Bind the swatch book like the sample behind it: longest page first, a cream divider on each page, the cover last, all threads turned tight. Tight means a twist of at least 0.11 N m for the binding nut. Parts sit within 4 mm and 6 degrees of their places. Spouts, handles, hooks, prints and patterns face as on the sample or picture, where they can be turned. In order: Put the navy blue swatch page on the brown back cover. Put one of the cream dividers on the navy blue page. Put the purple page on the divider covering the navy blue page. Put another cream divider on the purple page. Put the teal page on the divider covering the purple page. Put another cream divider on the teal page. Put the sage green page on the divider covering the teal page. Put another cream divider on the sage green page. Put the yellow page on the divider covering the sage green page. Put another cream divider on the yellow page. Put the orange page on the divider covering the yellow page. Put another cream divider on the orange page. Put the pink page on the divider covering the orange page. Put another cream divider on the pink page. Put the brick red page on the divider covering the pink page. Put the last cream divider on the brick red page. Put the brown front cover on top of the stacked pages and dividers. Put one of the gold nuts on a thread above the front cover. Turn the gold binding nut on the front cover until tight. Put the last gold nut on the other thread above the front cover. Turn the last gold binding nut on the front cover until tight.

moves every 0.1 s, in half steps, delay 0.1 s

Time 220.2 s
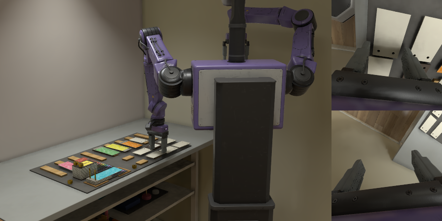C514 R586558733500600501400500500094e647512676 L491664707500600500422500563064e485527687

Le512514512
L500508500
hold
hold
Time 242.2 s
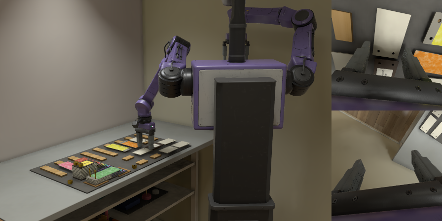C514 R586558733500600501400500500094e647512676 L475663719500600500422500563064e516539696

L498516501
L499508498
hold
hold
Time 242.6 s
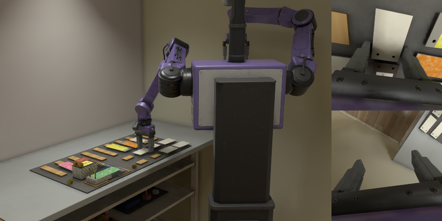C514 R586558733500600501400500500094e647512676 L475666719500600500422500563064e514541697

L500500500500498500484
hold
hold
hold
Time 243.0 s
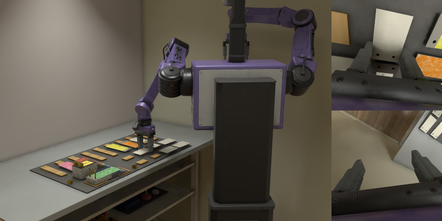C514 R586558733500600501400500500094e647512676 L475667719500600500422500562055e514541697

L500500500500500500492
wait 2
L500488500
L500476500
L499460498
L497452495500496500500e517468485
L489456485500484500500e511470486
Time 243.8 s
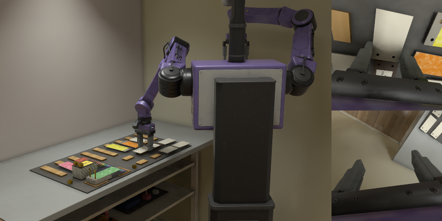C514 R586558733500600501400500500094e647512676 L475664719500600500422500562055e515539696

L478468471500470500500e499476489
L462478452500448500500e483480492
L449484433500428500500e471480494
L438484419500410500500e457478494
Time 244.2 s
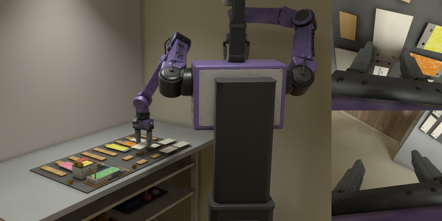C514 R587558733500600501400500500094e647512676 L472658715500600500414500551055e515534694

L432484406500400500500e448480493
L429484401500396500500e441480492
L428484399500394500500e440482490
L432486397498392501500
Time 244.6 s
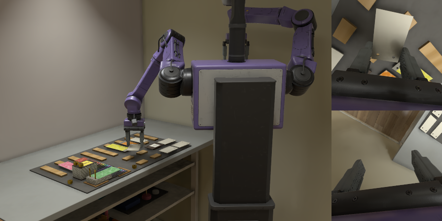C514 R586558733500600501400500500094e647512676 L462655702500600501400500503055e508531693

L434486396498392501500
L436484395498392501500e433488485
L438484392500392500500e432490481
L442484390500392500500e431492479
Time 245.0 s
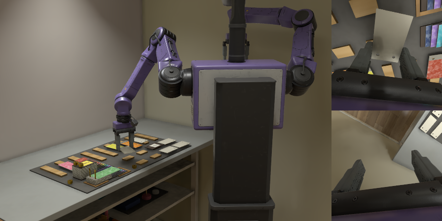C514 R586558733500600501400500500094e647512676 L452653688500600500411500454055e498528691

L444486389500392500500e430494478
L447486388500392500500e428494474
L451486386500394500500e429498471
L453484385498392501500e430498469
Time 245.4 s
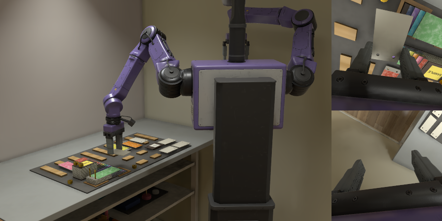C514 R586558733500600501400500500094e647512676 L442651669500600501459501409055e486527688

L456484386498394501500e431500466
L457484383498392501500e430504464
L460488382500392500500e429508462
L464492385500396500500
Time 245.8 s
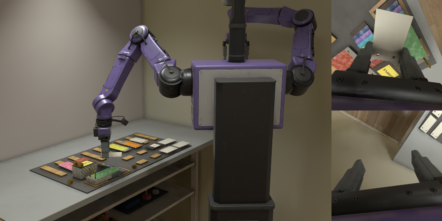C514 R586558733500600501400500500094e647512676 L435648651500600500515500401055e475527683

L467498392500402500500
L472506407498416501500
L479514426498434501500
L486518451498456501500
